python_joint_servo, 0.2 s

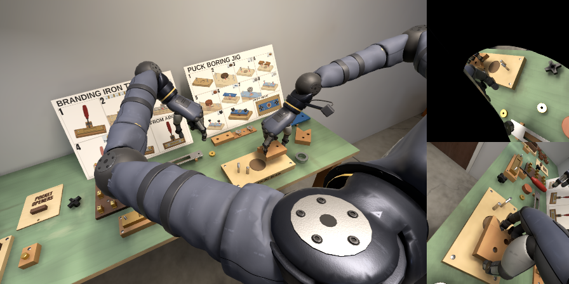R joints 91 44 -105 118 93 -40 -16, 412 -48 956, 0 0 -100, 9 100 0, 36, tips 16 12 124, 15 82 125, 6 45 63, -10 42 56, -22 42 51. L joints 78 33 -67 67 112 -108 -95, 540 191 1033, 0 0 -100, 70 71 0, 42, tips 15 -8 124, 15 -85 126, 7 -43 74, -10 -40 66, -21 -40 60. Torso joints 726. Base. Camera 45 340 1454, 68 -30 -67, -48 -88 -9
right.servo_j([1.583, 0.766, -1.837, 2.061, 1.627, -0.705, -0.271])
right.gripper.move(0.036)
right.move_thumb(0.016, 0.012, 0.124)
right.move_index(0.015, 0.082, 0.125)
right.move_middle(0.006, 0.045, 0.063)
right.move_ring(-0.010, 0.042, 0.056)
right.move_little(-0.022, 0.042, 0.051)
left.servo_j([1.360, 0.583, -1.162, 1.177, 1.947, -1.878, -1.651])
left.gripper.move(0.042)
left.move_thumb(0.015, -0.008, 0.124)
left.move_index(0.015, -0.085, 0.126)
left.move_middle(0.007, -0.043, 0.074)
left.move_ring(-0.010, -0.040, 0.066)
left.move_little(-0.021, -0.040, 0.060)
torso.move(0.726)
base.move(0.000, 0.000, 0.000)

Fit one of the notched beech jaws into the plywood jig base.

right.servo_j([1.571, 0.765, -1.843, 2.058, 1.612, -0.696, -0.270])
right.gripper.move(0.021)
right.move_thumb(0.017, 0.042, 0.118)
right.move_index(0.018, 0.052, 0.120)
right.move_middle(0.006, 0.044, 0.063)
right.move_ring(-0.011, 0.042, 0.056)
left.move_index(0.015, -0.086, 0.126)
left.move_middle(0.007, -0.044, 0.073)
left.move_little(-0.021, -0.040, 0.059)
